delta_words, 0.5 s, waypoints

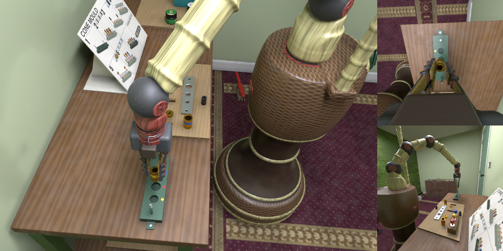R -60 681 404, 0 100 0, -100 0 6, 22. Base. Camera 835, 4 77 64, 100 -5 0

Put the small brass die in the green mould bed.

R left 6 down 54 near 26 tipaway 0 close 9 B500500500
